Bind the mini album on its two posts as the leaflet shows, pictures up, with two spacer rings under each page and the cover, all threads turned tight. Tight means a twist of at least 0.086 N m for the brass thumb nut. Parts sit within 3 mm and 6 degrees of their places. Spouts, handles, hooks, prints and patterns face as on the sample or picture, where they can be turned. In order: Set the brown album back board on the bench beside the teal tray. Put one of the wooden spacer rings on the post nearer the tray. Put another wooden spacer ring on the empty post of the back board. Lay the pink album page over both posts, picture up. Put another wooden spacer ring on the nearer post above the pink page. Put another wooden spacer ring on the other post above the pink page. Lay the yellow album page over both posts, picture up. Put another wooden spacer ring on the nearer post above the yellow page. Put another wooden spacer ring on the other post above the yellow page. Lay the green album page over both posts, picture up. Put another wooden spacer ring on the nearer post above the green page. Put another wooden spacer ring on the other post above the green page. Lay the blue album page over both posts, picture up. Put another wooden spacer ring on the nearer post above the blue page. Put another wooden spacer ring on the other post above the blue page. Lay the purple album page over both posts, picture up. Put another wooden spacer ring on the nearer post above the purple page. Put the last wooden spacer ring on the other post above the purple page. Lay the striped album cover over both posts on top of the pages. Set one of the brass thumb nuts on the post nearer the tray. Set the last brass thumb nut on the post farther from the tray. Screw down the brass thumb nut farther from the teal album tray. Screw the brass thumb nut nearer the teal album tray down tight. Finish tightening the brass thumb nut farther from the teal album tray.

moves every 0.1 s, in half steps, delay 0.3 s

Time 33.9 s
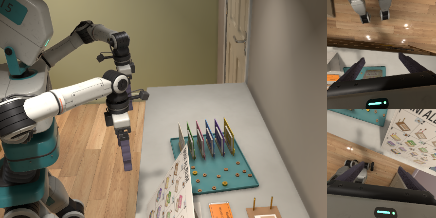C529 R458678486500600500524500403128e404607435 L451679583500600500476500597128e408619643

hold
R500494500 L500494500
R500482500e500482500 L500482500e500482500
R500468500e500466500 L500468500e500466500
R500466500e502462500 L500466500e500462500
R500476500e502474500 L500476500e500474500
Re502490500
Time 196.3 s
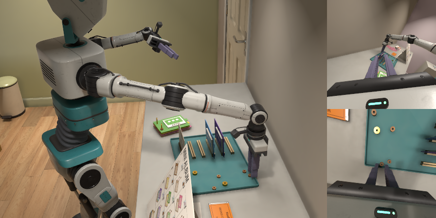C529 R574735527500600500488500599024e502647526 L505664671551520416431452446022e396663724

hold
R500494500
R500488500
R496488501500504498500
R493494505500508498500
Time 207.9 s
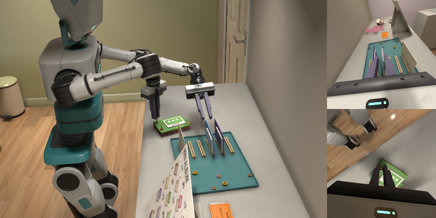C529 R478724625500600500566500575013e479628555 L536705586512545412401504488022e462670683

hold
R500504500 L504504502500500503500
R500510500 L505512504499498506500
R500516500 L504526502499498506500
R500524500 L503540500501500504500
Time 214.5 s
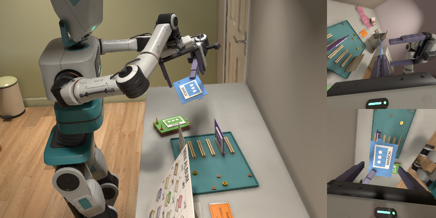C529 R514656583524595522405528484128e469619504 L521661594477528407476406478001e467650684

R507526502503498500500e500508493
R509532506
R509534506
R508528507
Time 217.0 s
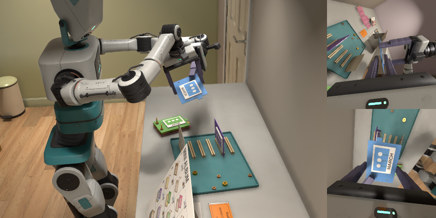C529 R517666585524594523405528484109e470623504 L521661594476527407476405478022e467650684

R493506518497494500500 L516482565
R486512528494486499500 L520476577500500497500
R482520533493478498500 L519474580500500493500
R480526534490474497500 L515476568498502484500
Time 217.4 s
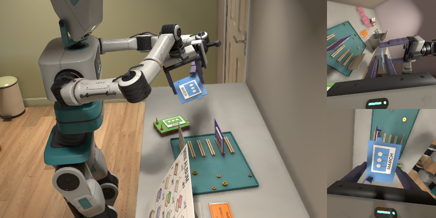C529 R516666586524594523406528483109e470623504 L523659600476527407476405478022e467649684

R480530534489470498500 L512482546497502472500
R482530533489466498500 L507488530500502466500
R485532531489466498500 L507488522500500463500
R484532529489466498500 L507488520500502463500
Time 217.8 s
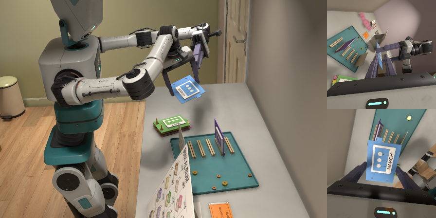C529 R512671593521595521411528465109e473624509 L527654616479528407467408479022e467644686

R483530527489466498500 L506492518498502464500
R486530525489466498500 L506492515500502466500
R486532525490466500500 L505494516501504464500
R486532525490466500500 L506492515503504463500
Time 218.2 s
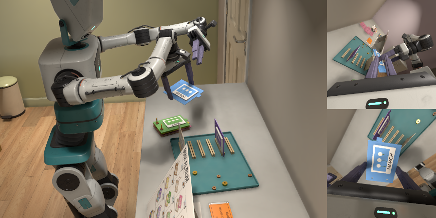C529 R509678600518597517423524440109e476626516 L528652621486533407442421480022e465643692

R488532524492466499500 L506496515503504463500
R488532524492466499500 L506498515503504463500
R488532524491466502500 L507500512502504466500
R488534524491466502500 L505502511505504469500
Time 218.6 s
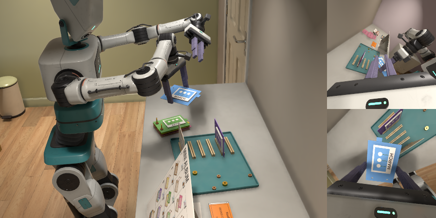C529 R506685605514598513442519421109e478628523 L530650625494537407422440481022e462643697

R489534523491464502500 L506508508504504472500
R489534523493464500500 L505512506502502479500
R489534523493466500500 L504514505501502487500
R489536523493466500500 L502512503502502493500
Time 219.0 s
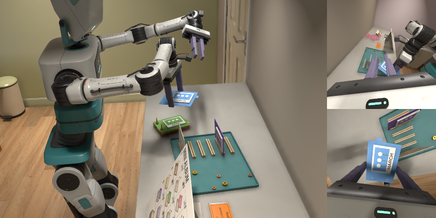C529 R503693610510599510465513407109e480631530 L531650627501540409409462483022e460644702

R491536522492466503500
R491536522494466505500 L499502498500500500500
R489538523495464504500
R489540523494464502500
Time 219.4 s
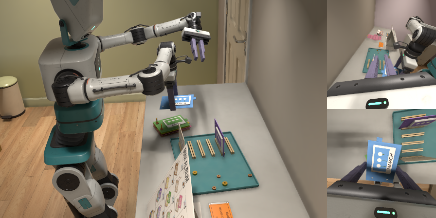C529 R501700615507600506492507401109e481635537 L532653628503542409406471483022e458645703

R490542520494466502500
R491542519495468504500
R495544516497472502500
R497538512498480501500
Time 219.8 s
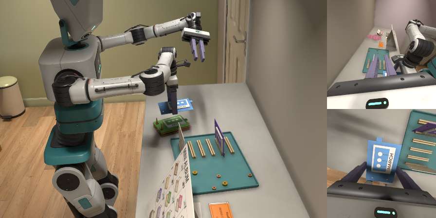C529 R498709620503600502519502402109e482639544 L532653628503541409406471483022e458645703

R498530507498488501500
R498520504
R500510503500498500500
hold
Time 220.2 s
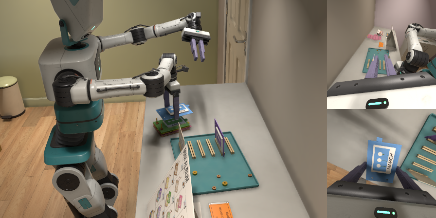C529 R497718623500600500537500407109e481644550 L532653628503541409406471483022e458645703

hold
hold
R488502494
R476508491
R478514491
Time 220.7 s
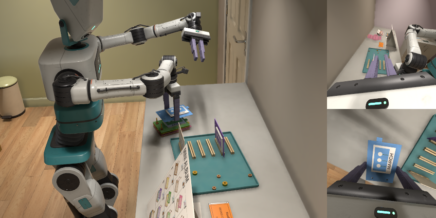C529 R497720624500600500538500408109e481645551 L532653628503541409406471483022e458645703

R488518494501502502500
R495518496
R499516498
R500514500
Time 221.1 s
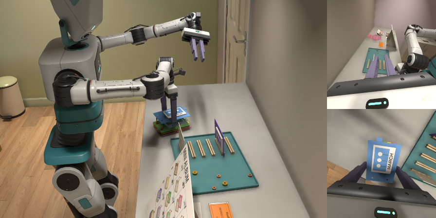C529 R494721622501600500538500408109e481646549 L532653628503541409406471483022e458645703

R498512501
R500508500
hold
hold
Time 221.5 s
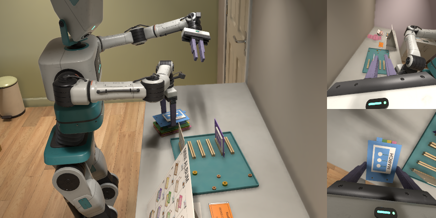C529 R493725622500600501537501407109e481648548 L532653628503541409406471483022e458645703

hold
R501504502
R501510502
R498518501
R500520500
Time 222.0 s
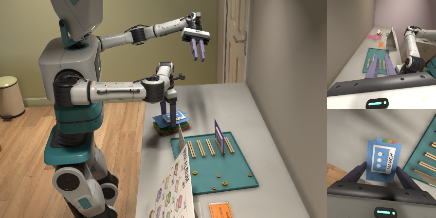C529 R493726622500600501537501407109e481649548 L532653628503541409406471483022e458645703

R500518500
R499512498500500500514
R500506500
hold
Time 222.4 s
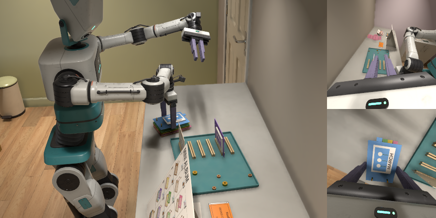C529 R493730622500600501537501407109e481650548 L532653628503541409406471483022e458645703

R500500500
hold
hold
R500496500
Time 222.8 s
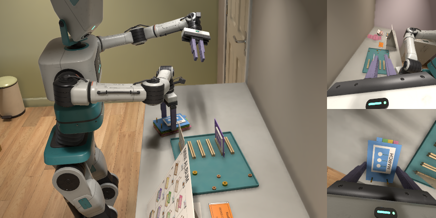C529 R493731622500600500537501407109e481651549 L532653628503541409406471483022e458645703

R500482500
R499466498
R495456494
R490452483
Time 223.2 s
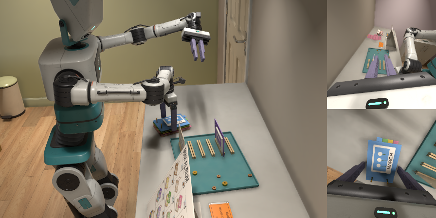C529 R493731622500600501537501407123e481651549 L532653628503541409406471483022e458645703

R481458454
R473470426e502472424
R473484406 L500500500
R477494398
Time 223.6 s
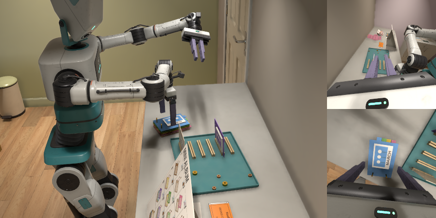C529 R492722620500600501537501407123e482646546 L532653628503541409406471483022e458645703

R483498403
R490500418
R492500442
R493500463
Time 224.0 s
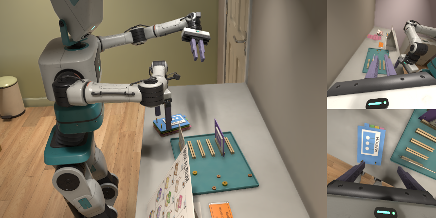C529 R486718601500600501537501407123e480642526 L532653628503541409406471483022e458646703

R497500482
hold
hold
hold
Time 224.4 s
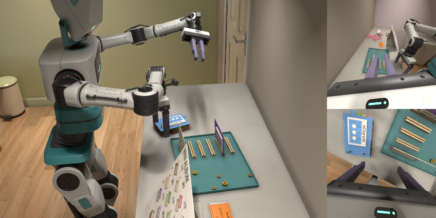C529 R484717588500600501537501407123e477642513 L532653628503541409406471483022e458646703

hold
B500500501
B500500508
B500500522
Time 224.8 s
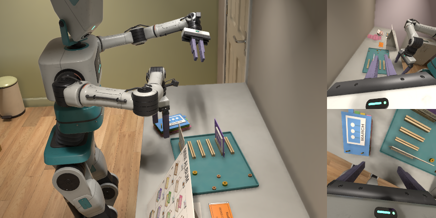C529 R484717587500600501537501407123e477642512 L532653628503541409406471483022e458645703

L500500503 B500500538
R499500503 B500500551
L498500504 B500500561
B500500567
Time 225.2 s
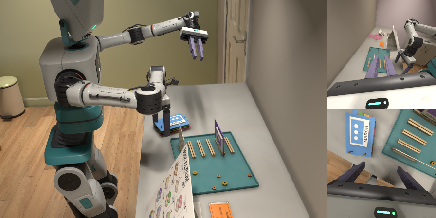C529 R485717591500600501541501409123e479642515 L530653635507541409407471479022e455645706

L499500503500498500500 B500500569
B500500568
R500500500500498500500 B500500563
L501500497 B500500555
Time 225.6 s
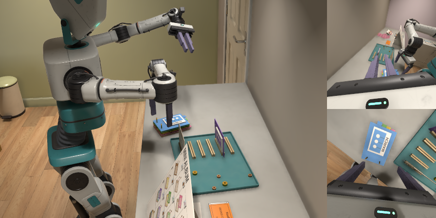C529 R485717610500600500558501418123e493642533 L521653662525541412412471462022e435646716

R500500500500500500500 B500500543
B500500528
R502500498 L501500496500502500500 B500500513
L503500495
